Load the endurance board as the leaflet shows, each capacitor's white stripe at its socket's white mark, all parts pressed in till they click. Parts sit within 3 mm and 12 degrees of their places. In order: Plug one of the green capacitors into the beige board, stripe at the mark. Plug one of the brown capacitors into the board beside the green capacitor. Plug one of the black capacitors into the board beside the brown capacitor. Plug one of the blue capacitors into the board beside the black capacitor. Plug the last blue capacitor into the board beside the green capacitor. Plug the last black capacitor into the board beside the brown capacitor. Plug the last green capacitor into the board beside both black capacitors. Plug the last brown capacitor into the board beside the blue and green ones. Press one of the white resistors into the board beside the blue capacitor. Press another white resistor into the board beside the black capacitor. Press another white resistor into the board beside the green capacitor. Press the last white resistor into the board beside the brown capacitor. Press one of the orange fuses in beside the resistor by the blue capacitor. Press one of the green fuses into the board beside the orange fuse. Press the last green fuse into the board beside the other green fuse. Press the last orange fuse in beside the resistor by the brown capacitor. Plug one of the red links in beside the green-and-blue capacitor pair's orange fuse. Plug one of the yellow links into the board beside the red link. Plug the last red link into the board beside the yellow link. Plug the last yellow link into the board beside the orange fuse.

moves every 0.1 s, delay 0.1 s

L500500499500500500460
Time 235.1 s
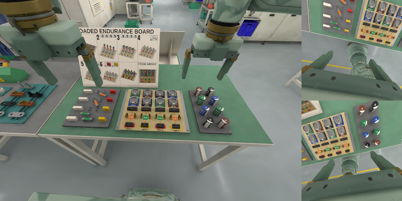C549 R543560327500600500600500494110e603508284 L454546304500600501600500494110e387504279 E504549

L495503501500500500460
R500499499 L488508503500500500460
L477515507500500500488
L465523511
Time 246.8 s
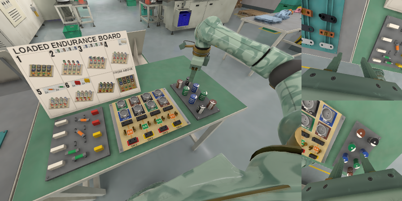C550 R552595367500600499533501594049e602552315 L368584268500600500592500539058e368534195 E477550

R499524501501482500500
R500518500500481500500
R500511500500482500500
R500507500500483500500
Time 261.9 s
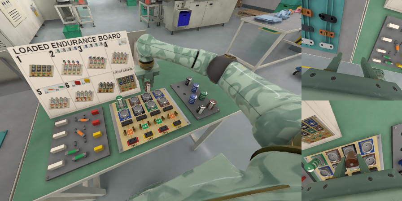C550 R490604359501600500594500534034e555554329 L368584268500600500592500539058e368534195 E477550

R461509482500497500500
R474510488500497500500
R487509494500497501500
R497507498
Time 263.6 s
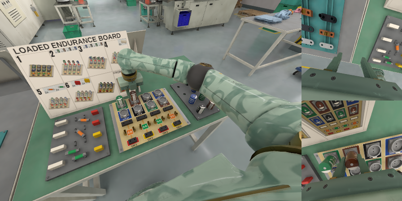C550 R476614352500600499592501539034e544560327 L368584268500600500592500539058e368534195 E477550

R501509499
R500512499
R500512499
R500510499
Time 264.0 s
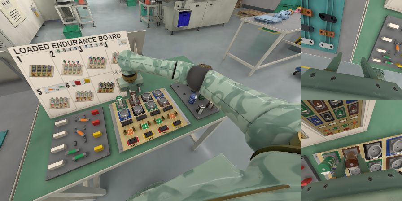C549 R475615353500600500592500539034e544560327 L368584268500600501592500539058e368534195 E477550

R501509499
R501505499
R501501499
R500499499
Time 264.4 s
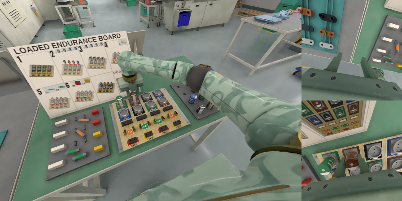C550 R476615352500600500592501539034e544560327 L368584268500600500592500539058e368534195 E477550

R500498499500500500500
hold
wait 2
R500498499500500500515
hold
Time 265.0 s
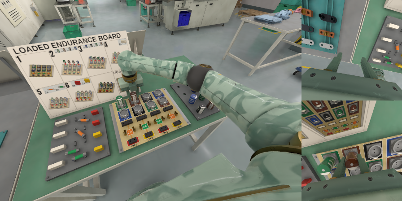C550 R476615352500600500592501539045e544560326 L368584268500600500592500539058e368534195 E477550

hold
R501500500
R501497500
R501491500
R501482500
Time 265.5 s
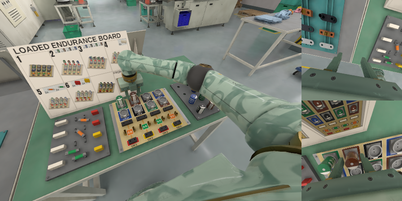C550 R476614352500600500592500539049e545559327 L368584268500600500592500539058e368534195 E477550

R503473500
R512471504
R527476511499499500500
R539483517
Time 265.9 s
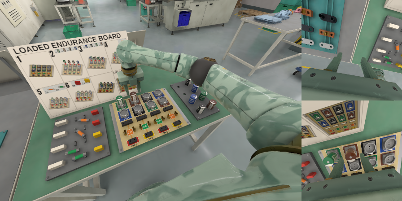C550 R479603354500600500592500539049e550553329 L368584268500600501592500539058e368534195 E477550

R547489521500499500500
R551494521
R552498521e537503497
R552499522500499499500
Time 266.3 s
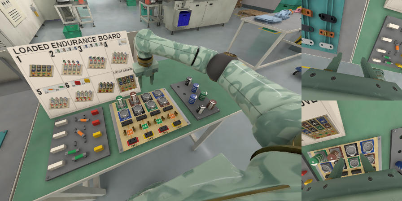C550 R499599363499600500592501540049e566552329 L368584268500600500592500539058e368534195 E477550

R552500522
R551500522
R551499522500499500500
R551499522
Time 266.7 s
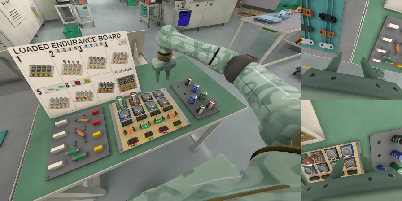C550 R521599372500600500591501541049e579552326 L368584268500600501592500539058e368534195 E477550

R551500522
R551501521500499499500
R551502521
R549506521
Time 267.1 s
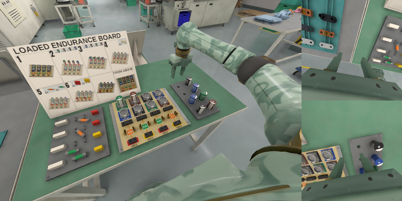C550 R543600382500600499590501543049e587552324 L368584268500600501592500539058e368534195 E477550

R546511520
R535515515500499500500
R520516509
R508514504501499499500
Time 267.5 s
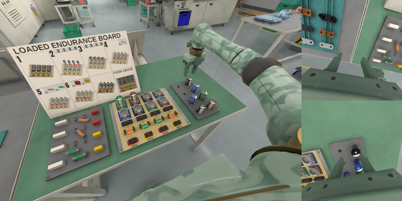C550 R560605390499600498590501544049e588553323 L368584268500600500592500539058e368534195 E477550

R501509501
hold
R500501499
hold
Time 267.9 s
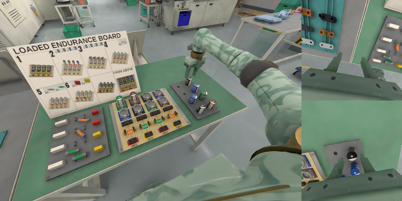C550 R560608390500600499590500544049e588554323 L368584268500600500592500539058e368534195 E477550

hold
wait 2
R500504500500499500500
R501509500500498500500
R501517500
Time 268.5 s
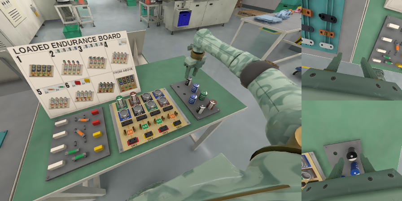C550 R561610390500600499589500545049e587555323 L368584268500600500592500539058e368534195 E477550

R500521500
R500518500
R500513500
R500507500
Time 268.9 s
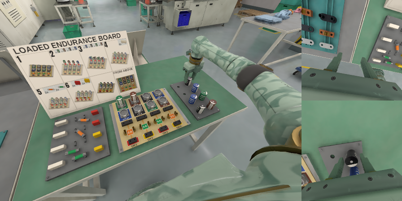C550 R561618390500600499589500546049e586559322 L368584268500600500592500539058e368534195 E477550

hold
R500500499
R500500499500500500460
R500500499500500500460
R500500500500500500460
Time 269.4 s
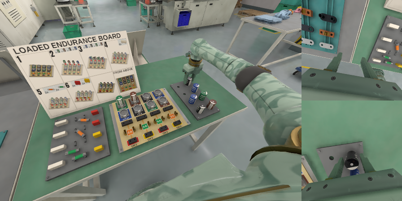C550 R561619390500600499589500546049e586559322 L368584268500600500592500539058e368534195 E477550

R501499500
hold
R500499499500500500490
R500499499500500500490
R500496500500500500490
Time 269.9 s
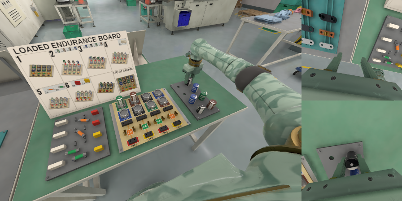C550 R561619390500600499589500546034e586559322 L368584268500600500592500539058e368534195 E477550

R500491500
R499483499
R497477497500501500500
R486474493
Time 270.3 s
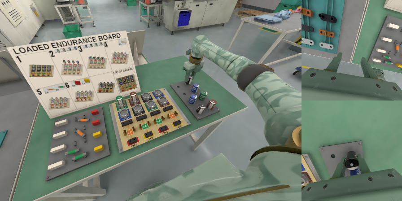C550 R560613390500600499589500545035e587557322 L368584268500600500592500539058e368534195 E477550

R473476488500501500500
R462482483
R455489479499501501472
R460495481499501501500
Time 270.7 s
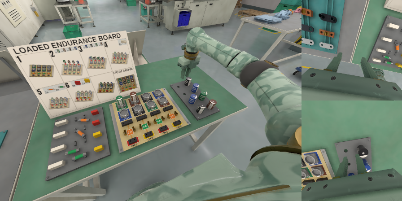C550 R546605383500600500590500544020e587555323 L368584268500600500592500539058e368534195 E477550

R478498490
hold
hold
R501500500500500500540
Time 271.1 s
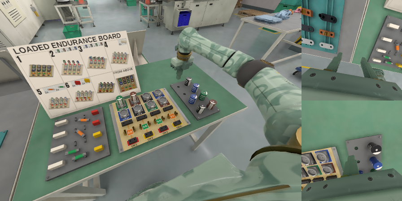C550 R540605381500600499590501544000e585555324 L368584268500600500592500539058e368534195 E477550

R505499502500500500540
R511499504500501500537
R520499508501501499500
R527500511501501499500
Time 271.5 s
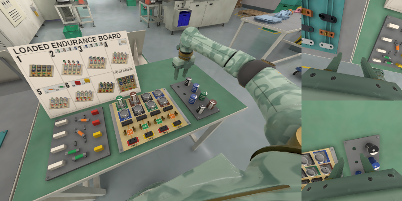C550 R545604383500600500590500543049e586554323 L368584268500600500592500539058e368534195 E477550

R531503513
R531506513500501500500
R521507509501501499500
R510507504501501499500
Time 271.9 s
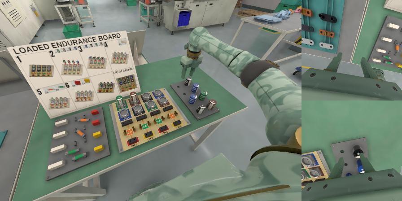C550 R556607388501600500591499542049e588554322 L368584268500600500592500539058e368534195 E477550

R503506501
hold
R500501500
hold
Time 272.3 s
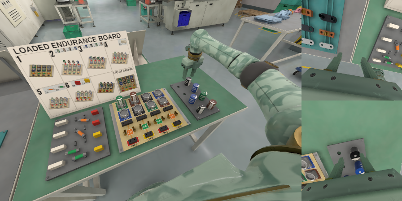C550 R557608388501600500591499541049e588555322 L368584268500600500592500539058e368534195 E477550

R500500499
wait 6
R501500500
hold
hold
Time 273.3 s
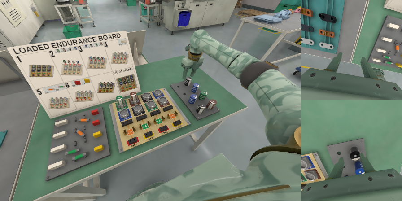C550 R557609388501600500591499541049e588555322 L368584268500600500592500539058e368534195 E477550

hold
R502494500
R504490501
R506495502500500501500
R507504503
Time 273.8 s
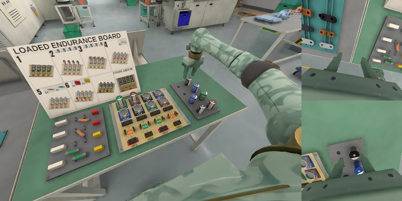C550 R558606389501600501591499541049e588554322 L368584268500600500592500539058e368534195 E477550

R505506502
R502504500
R501502499
hold
